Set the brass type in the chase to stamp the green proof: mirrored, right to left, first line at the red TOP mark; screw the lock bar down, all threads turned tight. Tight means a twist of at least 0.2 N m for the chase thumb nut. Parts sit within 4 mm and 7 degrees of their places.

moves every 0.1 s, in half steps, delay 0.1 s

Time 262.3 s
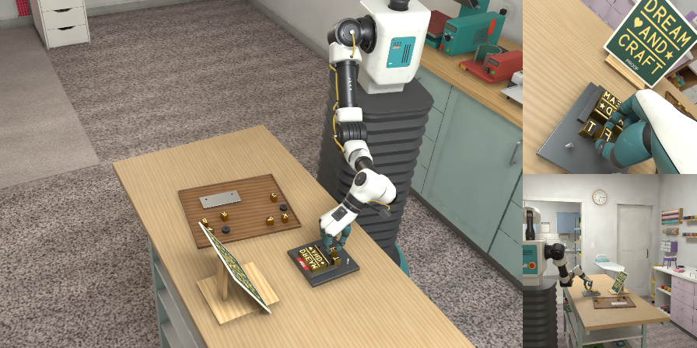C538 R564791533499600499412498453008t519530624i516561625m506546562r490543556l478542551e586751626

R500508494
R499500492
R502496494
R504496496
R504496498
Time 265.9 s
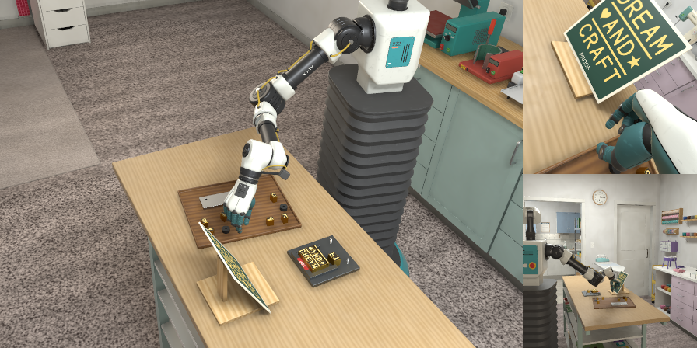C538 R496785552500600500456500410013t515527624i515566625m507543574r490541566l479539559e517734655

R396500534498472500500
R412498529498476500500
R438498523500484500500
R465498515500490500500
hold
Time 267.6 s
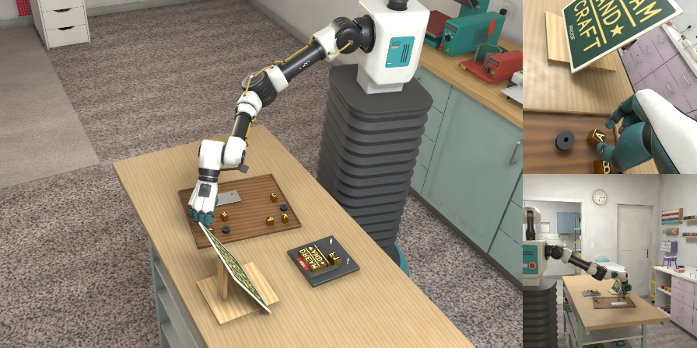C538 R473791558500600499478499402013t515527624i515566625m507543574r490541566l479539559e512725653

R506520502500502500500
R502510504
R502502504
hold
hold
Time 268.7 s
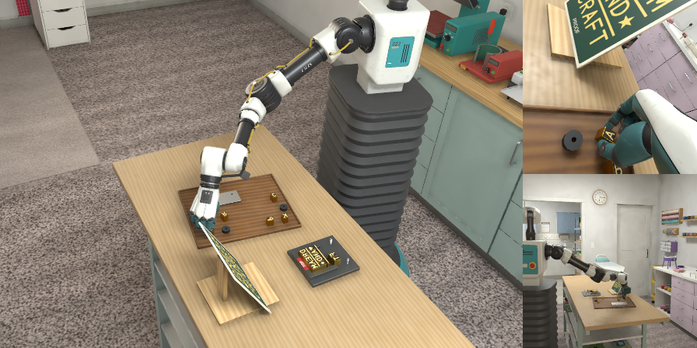C538 R473796558500600499477499403005t515531624i516561626m507543574r490541566l479539559e515730651

Rt501510497i502489496m500500499r500500499l500500499
Rt502520492i504479491m500500497r500500497l500500497
Rt503529488i505474488l501500497
Rt503527489m500500497r500500497
Ri502473487m500500497r500500497l501501498
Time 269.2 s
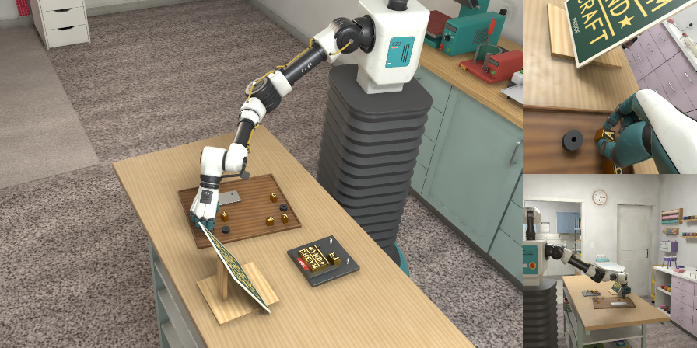C538 R473796558500600499477499403002t515534624i519558625m507543572r490540563l479539557e515730651

Rt505526489m500500497l500500498
Ri505474488m500500497r500500497l500500498
Rm500500497r500500497l500500498
hold
Rm500500497r500501497l500501498
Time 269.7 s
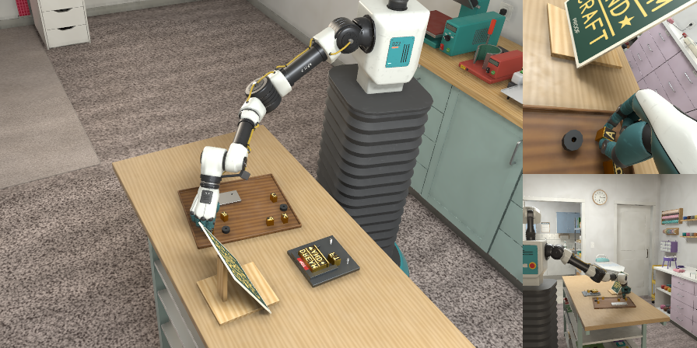C538 R473796558500600499477499403002t514534624i516558625m507543567r490540560l479540554e515730651

R502494502
hold
R502494502t506526489m500501498r500501499l500501499
R502494502
hold
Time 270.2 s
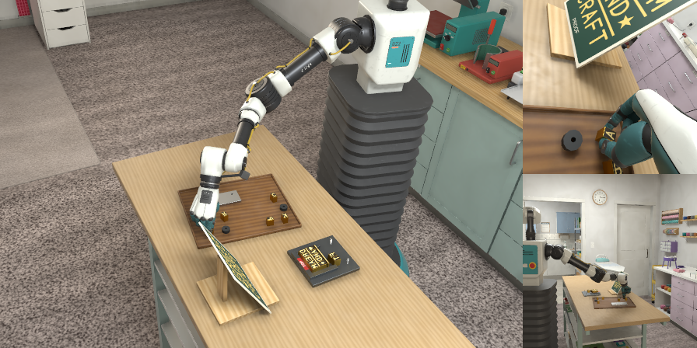C538 R473796558500600499477499403002t514534624i516558625m507544564r490541557l478541552e515730651

Rm500501499r499501499
R504490502
R502480502
R502462504
R504442504
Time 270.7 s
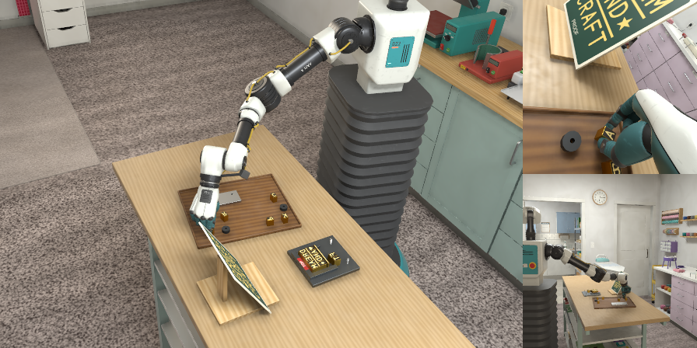C538 R473795557500600499477499403003t516534624i516558625m507545563r490542556l478542551e515729651

R516434503500506500500
R538440499500514500500
R566462497502522500500
R590480491502530500500
R603492488500536498500t502526489i505473487
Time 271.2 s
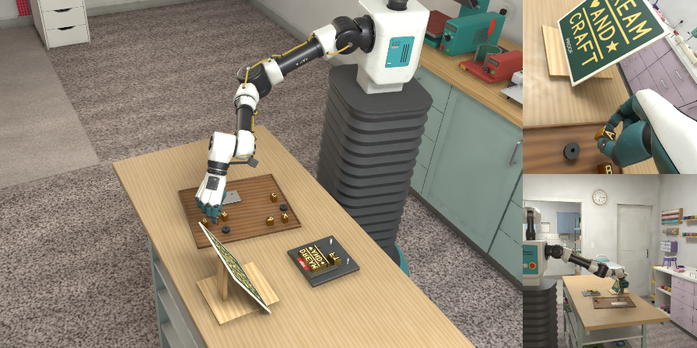C538 R480782557500600500469500405003t516534624i516558625m507545563r490542556l478542551e508720658

R609494488500538498500
R611494488500538500500
R613496485500540500500
R611496486500540500500
R611496486500540500500
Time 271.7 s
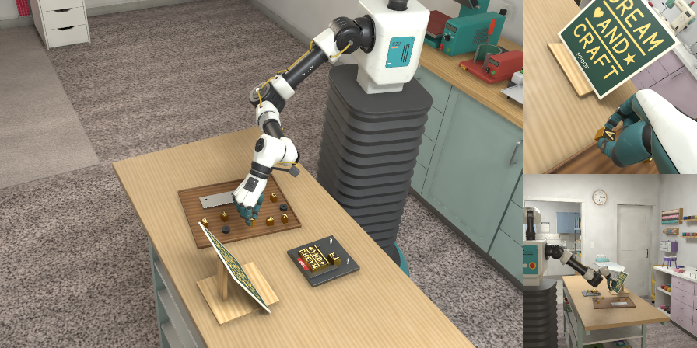C538 R507781554500600499439500420003t515534624i517558625m507545563r490542556l478542551e522740655

R611496486502538500500
R613496485502538500500
R613498487502538500500
R613498487502540500500
R611498488502538500500
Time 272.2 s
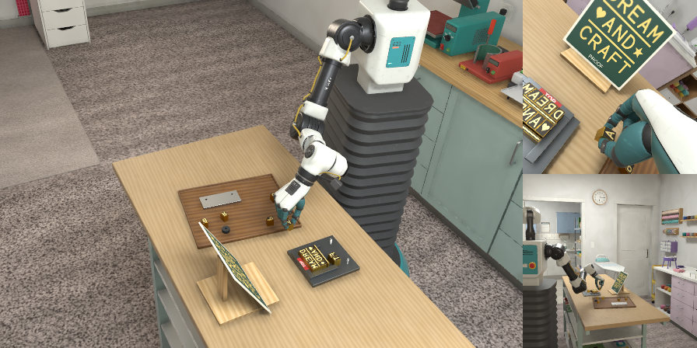C538 R536781550501600499415500447003t515534624i517558625m507545563r490542556l478542551e557757641

R611496488500538500500
R610496490500538500500
R604496490502536500500
R588496491502532500500t504526489
R564496495500522500500
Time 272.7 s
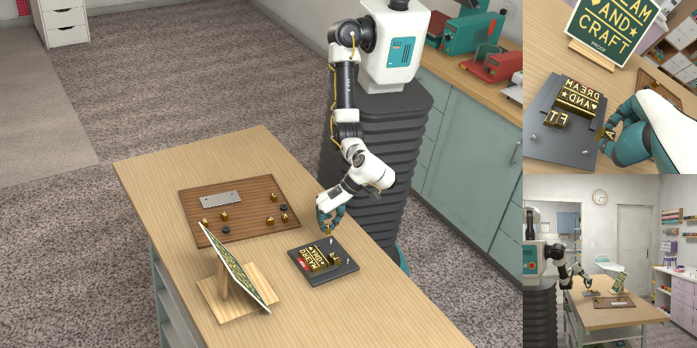C538 R563781547501600500402500478003t515534624i517558625m507545563r490542556l478542551e587754630

R538496499500512500500
hold
R502494502500502500500
R500496502
hold
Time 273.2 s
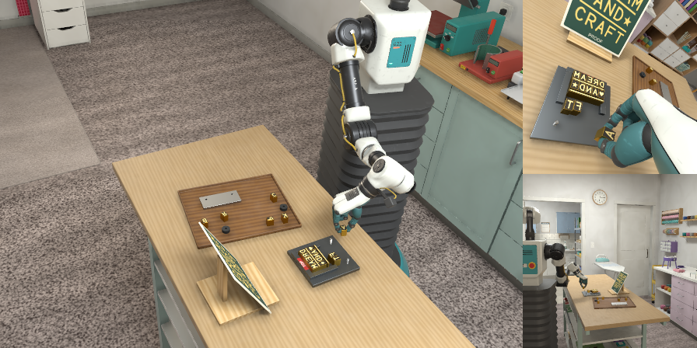C538 R572781546500600500401500490003t516534624i517558625m507545563r490542556l478542551e594751627

hold
hold
hold
R502498502
hold
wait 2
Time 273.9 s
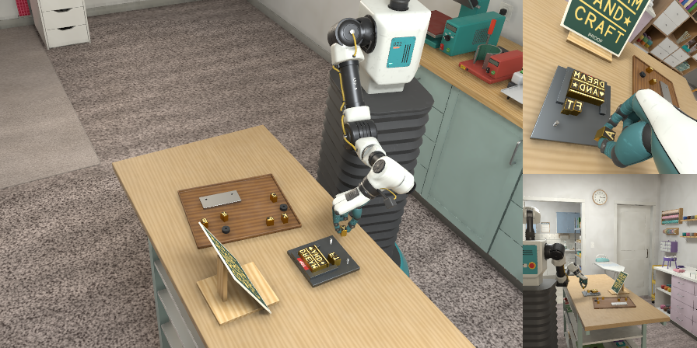C538 R572782545500600500401500490003t516534624i517558625m507545563r490542556l478542551e595751627

R503502490500502500500
R506512477498504502500
R508518469498506504500
R508524471
R507530483500504502500t505526489
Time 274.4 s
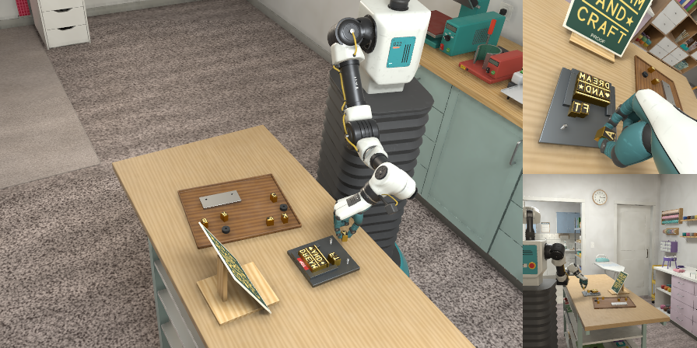C538 R573784541499600499400499492003t516534624i517558625m507545563r490542556l478542551e595748623

R504536496500502500500
R502528502
R500518504t503520493i503479491
R500508504t501507498i501493498
Rt500499500i500501500
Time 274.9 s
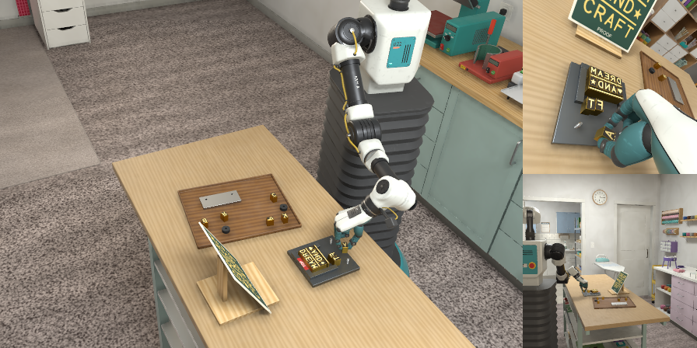C538 R574792539499600500400499494003t517534624i517558625m507545563r490542556l478542551e596746621

Rt500497500i499503500
Rt500495500i499505500
R502494502t499489500i499512499m500499505r500500503l500499502
Rt499491500i499510499m500498507r500499504l501498505
Rt499495500i499506500m499499508r500498507l500499504
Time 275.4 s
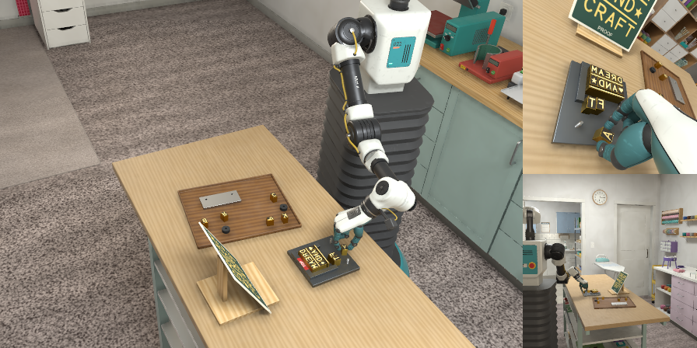C538 R574793539499600500400499494012t516528624i516565626m507545563r490542556l478541552e596746622

Rm499500506r500499504
Rm499500505r500501504l501499503
R502496502500498500500m500500502r500500502
R500496504500492498500m500500502r500500502l501499503
R498496506500482498500
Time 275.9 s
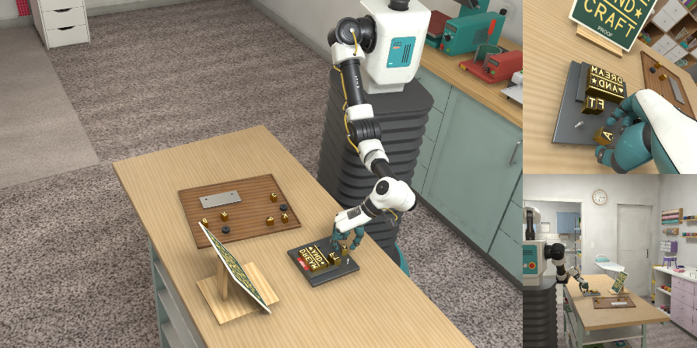C538 R574793539499600500400499493020t515523624i515571626m506543573r490541564l479539557e596746622

R496496506500456498500r500500501
R498498504500430498500r500499501l500500501
R500498504500410500500
R500496502498398500500r500499501
R500496502498394500500
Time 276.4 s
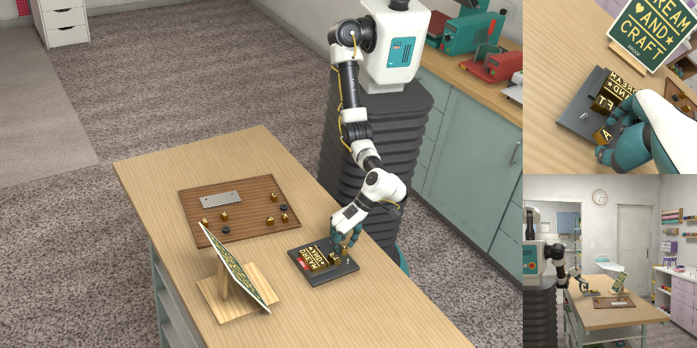C538 R573793539501600500414501449020t515523624i515571626m506543574r490540565l478539559e591755632

R500496502498392500500
R500496502498396500500
R500496502498404500500
R502496502498426500500
R502496502498452500500t500504501i500494500
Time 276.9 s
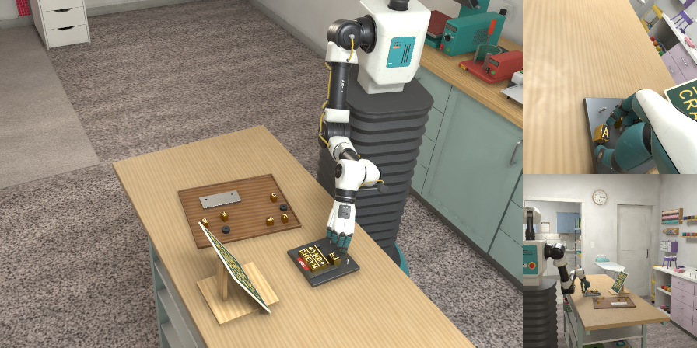C538 R573793539500600500488500401020t515523624i515571626m506543574r490540566l478539560e575761642

R504496502500476498500
Rt500504500i500494500
Rt500506500i500494500
Rt500506500i500494500
Ri500493500
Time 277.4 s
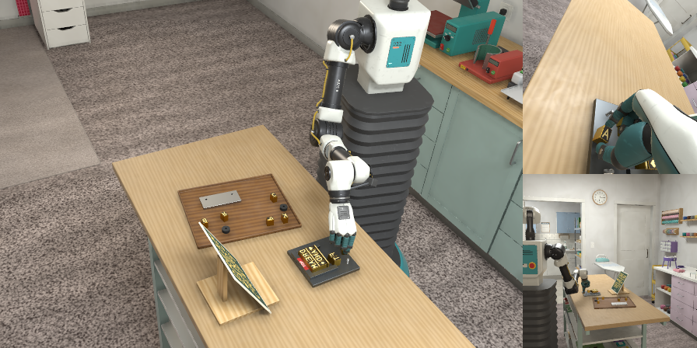C538 R574793539501600500511500401012t515527625i515565626m506544574r490540566l478539560e569760642

Rt500504498i501493498
R500498502t501515495i503483494m500500498r500501498l501501498
Rt502526490i505475489m500500497r500500497
Rt503529489i505474488l501500497
R502494502t503530488i505473488m500500497r500500497l501500497
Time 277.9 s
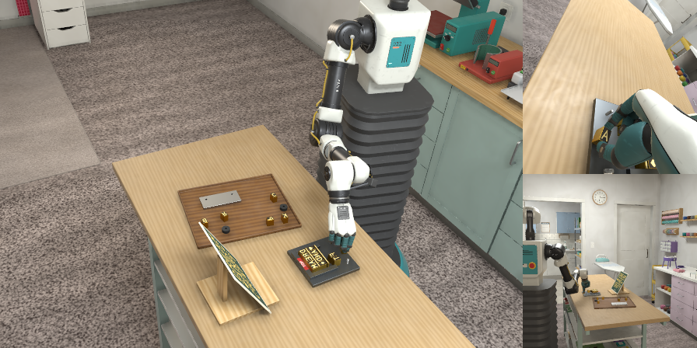C538 R573793539501600500510500401008t515529624i515560625m506544573r490540564l479540558e569760642

R502484502m500500497r500500497
R500470502500502500500m500500497l500500498
R498458502500510500500t503529489m500500497r500500497l500500498
R494454502500522500500
R492464503500540500500m500500497r500501497l500501498
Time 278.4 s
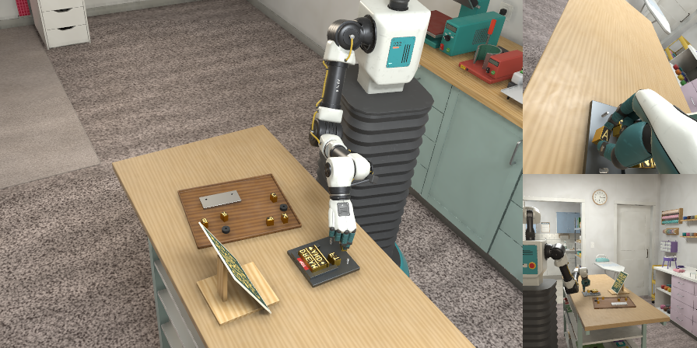C538 R573788539501600500507500400007t515530624i516561626m506544568r490540561l479539555e569760641

R488478503500558500500
R484488505500570500500m500500497r500501498l500501498
R482490503502576502500
R482490503502576502500t504528489m500501497r500501498l500501499
R482488503500576500500
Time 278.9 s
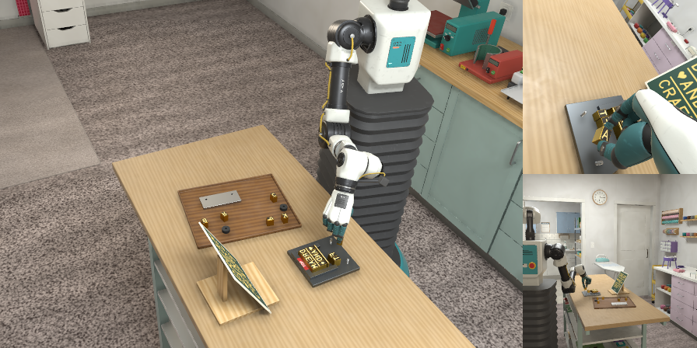C538 R569783540501600500458500409007t515530624i516561626m506544565r490541557l478541552e578760639

R482490503500574500500
R484490503502568502500r500502499l500501499
R490492503502554502500
R492492503500536502500
R496494504500516500500
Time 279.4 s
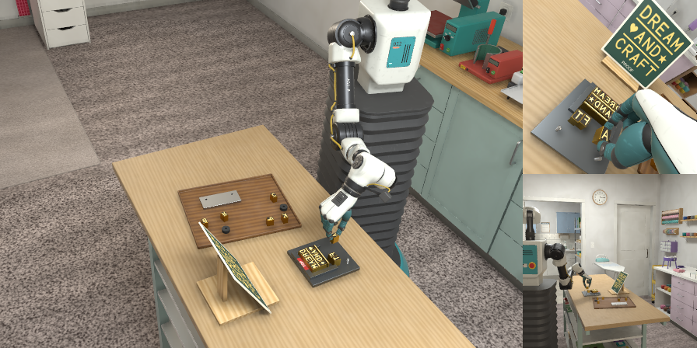C538 R565782540500600500414500450008t515530624i516561626m506545563r490543556l478542551e585755631

hold
R502496504500500500500
hold
hold
R495506492500500502500
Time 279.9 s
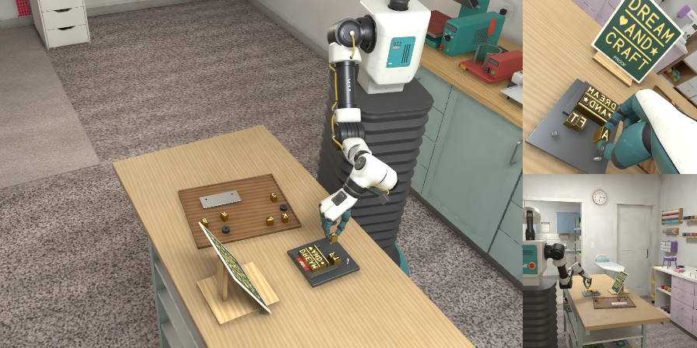C538 R564781540500600500410500456008t515530624i516561626m506545563r490543555l478542550e586754629

R491516487498502502500
R489522487498502502500
R493526490t505529489
R498530494
R500532500
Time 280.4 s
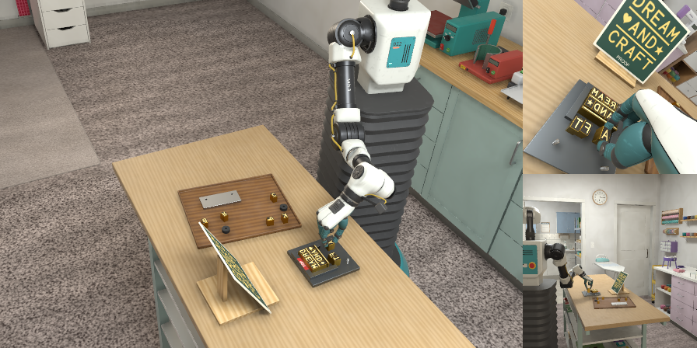C538 R562787537499600499410499457008t516530624i516561626m506545563r490543555l478542550e585753628

R500524500
R500514498
R500504494
R501500492
R503496492
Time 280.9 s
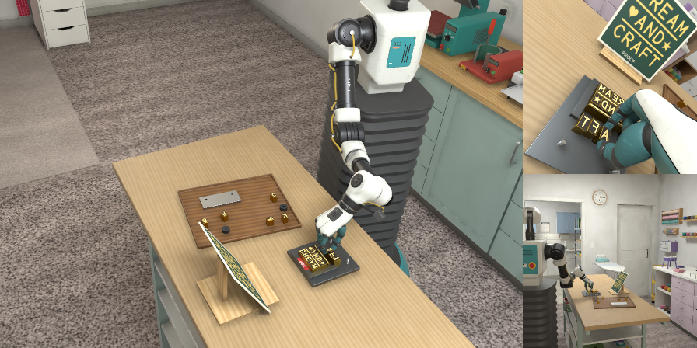C538 R561793536499600499410499457008t516530624i516561626m506545563r490543555l478542550e585753628

R504496496
hold
R502496502
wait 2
Rt502515496i502486495
Rt501500500i500499500
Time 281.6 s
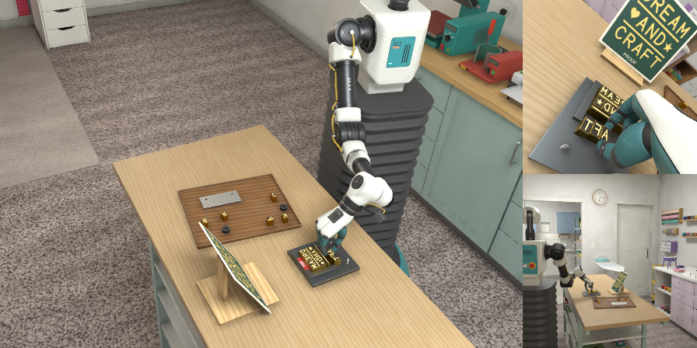C538 R562793534499600499410499457008t516530624i516561626m506545563r490543555l478542550e585752627

Rt500498500i500502500
Rt500496500i500504500
Rt500495499i500506499m500500502r500499502l500499501
Ri499506500m500497504r500498506l501497503
Rt499500500i498506500m500499508r500498504l500498503
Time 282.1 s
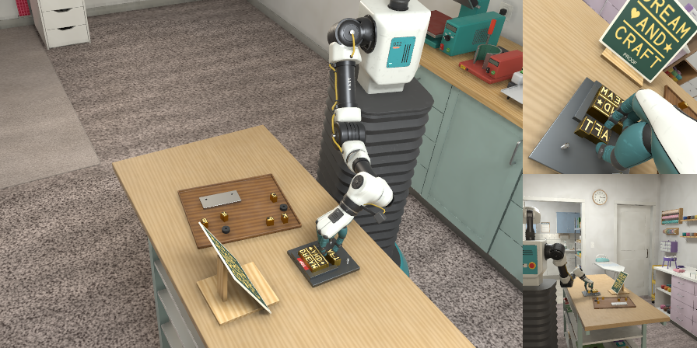C538 R562793534499600499410499457013t516526624i516564625m506545563r490543556l478542551e585752627

R500498502500500502500i498506500m500498508r500497504l501498506
R498492502i498506500m500500503r500499505
R498482502m500501503l501500503
R494464500500498500500t500503499i500500501m500501503r500501504l500500503
R488448499500494500500t501511497i502490498m500501501r500501500l500500501
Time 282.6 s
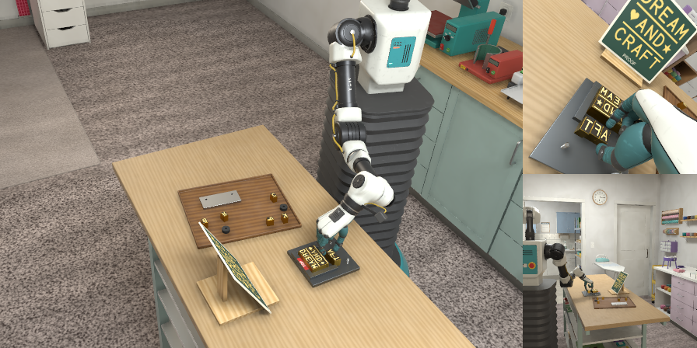C538 R562792534498600499410498457014t515526624i515567625m506543571r490540564l479539557e585752626

R470450496500482500500t502520494i504479494m500500497r500500497l500501498
R443468490500464498500t502524492i504476491m500500497l501501497
R419488486500450498500t499496501i499503501m500500502r500499502l500500501
R407502485500442498500t498486505i497514505m500500502r500500502l500500502
R417506486500448500500t499486504m500500502
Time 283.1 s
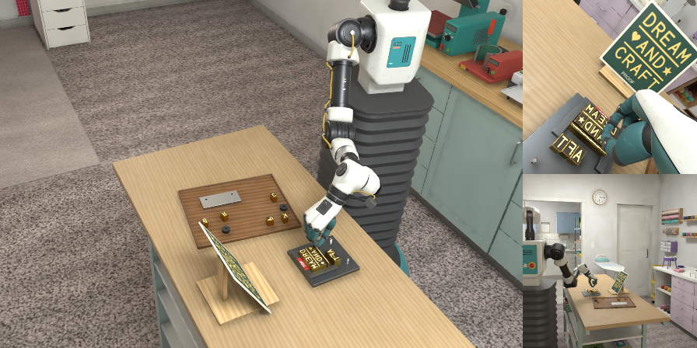C538 R551783532500600499422499438000t516541620i518553621m506543570r491540563l479540556e574752627

R441504490500462500500m500500502r499500502l500500501
R469500494500478500500
R490498499
Rl501499501
hold
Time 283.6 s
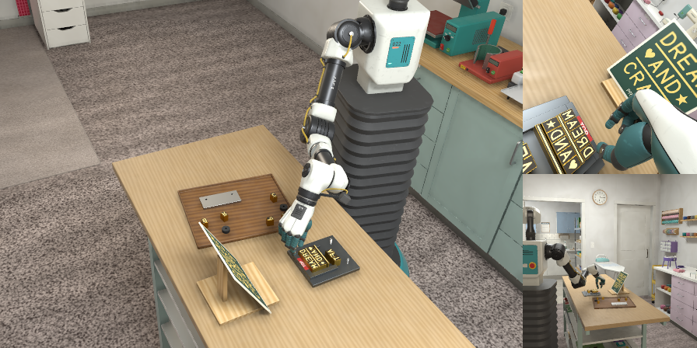C538 R537785529500600500443500418012t515528624i515566626m507543574r490540566l478540559e560750629

hold
hold
hold
B499499496
B496498484
B492496467
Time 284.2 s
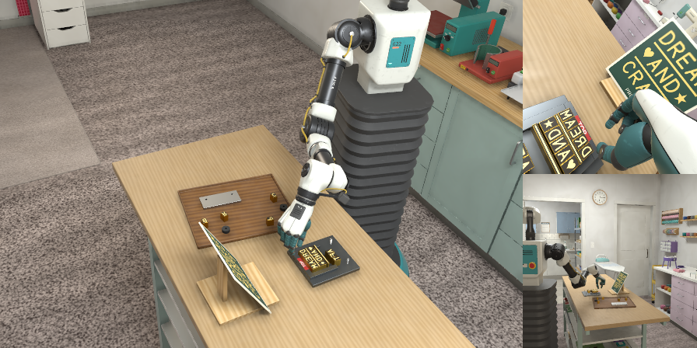C538 R536785530500600500442500418012t515527624i515566626m507543574r490540567l479539560e559750629

R498494506 B487494451
B484493440
B483492433
B483492432
B484493438
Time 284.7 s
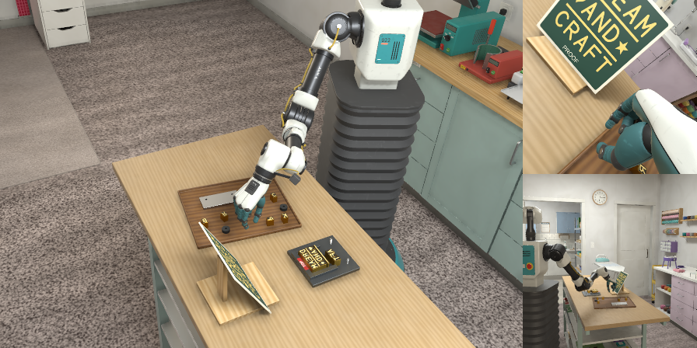C538 R500785559500600500427500432012t515527624i515566626m507543574r490540567l479539560e545750649

B486494447
B490496461
B495498478
hold
hold
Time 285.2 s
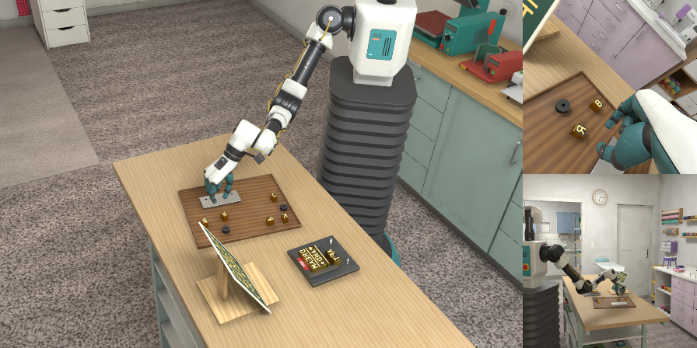C538 R479785583500600499418500443012t515527624i515566626m507543574r490540567l479539560e536750668

hold
hold
hold
hold
hold
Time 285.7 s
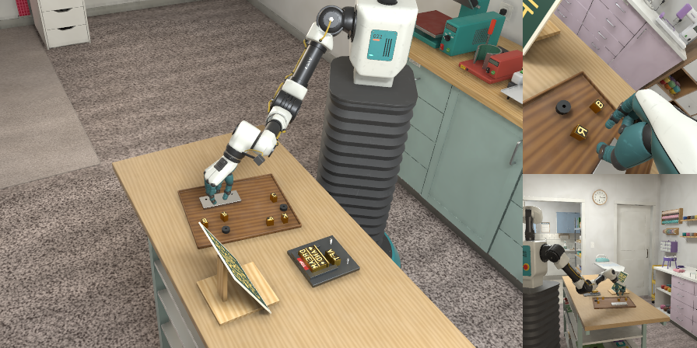C538 R480785582500600500418500443012t515527624i515566626m507543574r490540567l479539560e536750668

hold
hold
R508502493
R513510487
R520522476500498500500
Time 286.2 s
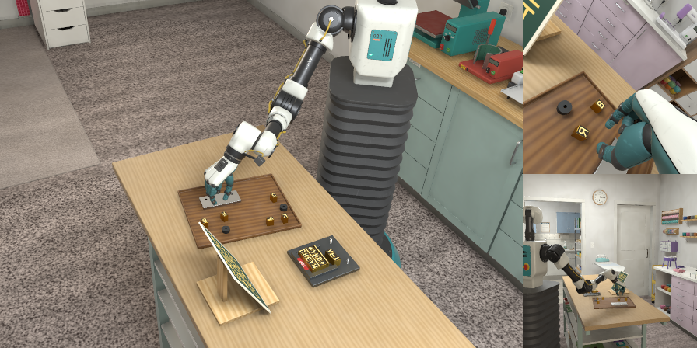C538 R480786581500600500418500443012t515527624i515566626m507543574r490540567l479539560e536750667

R522530472
R516534479
R509532491
R504522498
R504512502
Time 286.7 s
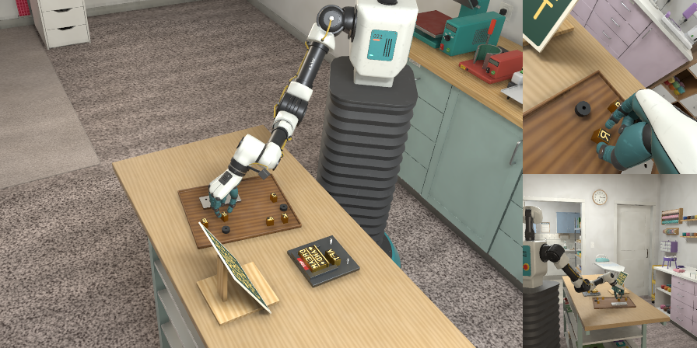C538 R483794576500600500418500442012t515527624i515566626m507543574r490540567l479539560e541750662

R504504502
hold
hold
Rt500505500i500494500
hold
Ri501493500
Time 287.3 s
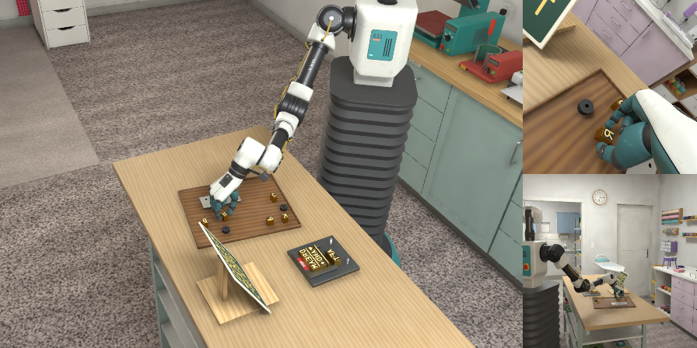C538 R484796576500600500418500442011t515528624i515566626m507543574r490540567l479539560e541750662

Rt500504500i501493500
Rt500504500i500498499
Rt500506498i501493497r500501499
Rt501516494i503483493m500500497r500500497l500500498
Rt503525489i505473488
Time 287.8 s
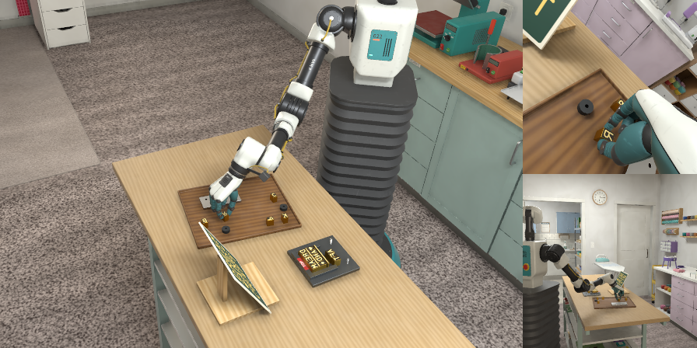C538 R484796576500600500418500442004t515532625i515560626m507544574r490540566l479539560e541750662

Rt503527489i505473488m500500497r500500497l501500497
Rm500500497r500500497l501501497
Rm500500497r500500497
Rm500500497r500500497l501500498
Rm500500497r500500497l500500498
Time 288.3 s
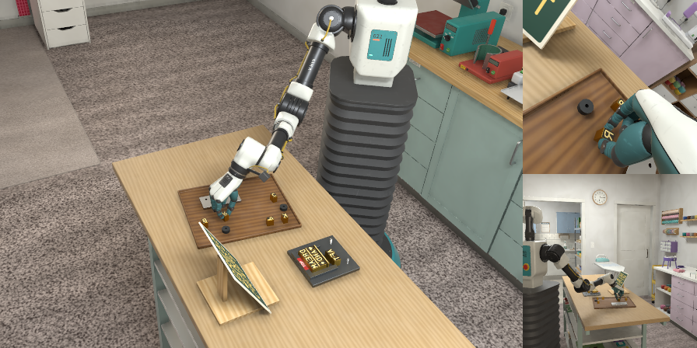C538 R484796576500600500418500442002t515533624i516558625m507544570r490540562l479540556e541750662

hold
Rm500500497r500501497l500500498
hold
R500494502m500500497l500501498
hold
Rm500501498r500501499
hold
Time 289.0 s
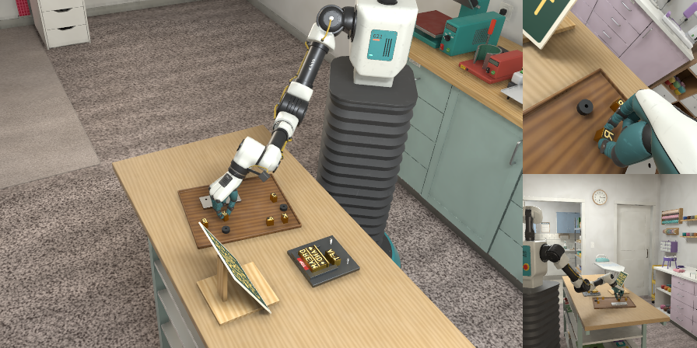C538 R483796576500600500418500442003t515533624i516558625m507544564r490541557l478540552e541750662

Rt504526489r500501499l500501499
hold
R502490502
R502480502r499502499
R502464502
R504444502
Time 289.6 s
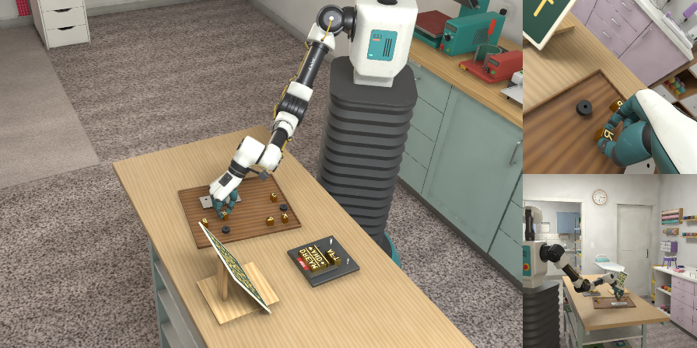C538 R483795576500600500418500442003t515534624i516558625m507545563r490542556l478541551e541750663

R514436505500508500500
R531442508500520500500
R553460512500536500500
R575478514500550500500
R590492517502562500500
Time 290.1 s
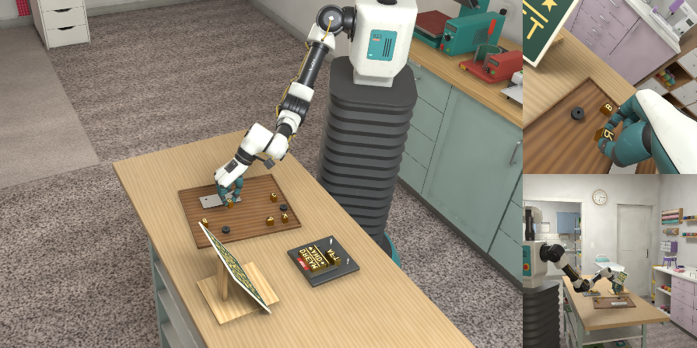C538 R489782578500600499411500454003t515534624i516558625m507545563r489543556l478542551e544750661

R594496519502566500500
R594496519502566500500
R588498517502562500500
R575498514500554500500
R551496512500538500500
